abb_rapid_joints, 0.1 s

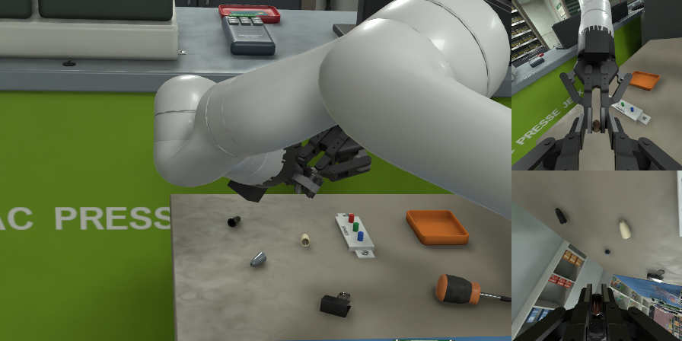R joints -52 46 22 131 -72 74 24, 378 -466 108, 65 54 -54, -76 55 -36, 13. L joints 42 76 -20 41 -54 54 126, 393 -433 129, -41 -81 -42, -76 56 -34, 31. Camera 493 597 525, -5 -93 -36, -100 3 5
T_ROB_R: MoveAbsJ [-52.4,45.6,22.3,130.8,-72.3,73.9,24.5], vmax, fine, tool0;
T_ROB_R: g_MoveTo 12.8;
T_ROB_L: MoveAbsJ [42.2,76.4,-20.4,40.9,-54.5,54.1,125.6], vmax, fine, tool0;
T_ROB_L: g_MoveTo 30.6;

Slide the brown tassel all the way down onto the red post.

T_ROB_R: g_MoveTo 0.1;
T_ROB_L: MoveAbsJ [42.1,76.4,-20.4,40.8,-54.4,54.2,125.6], vmax, fine, tool0;
T_ROB_L: g_MoveTo 0.0;
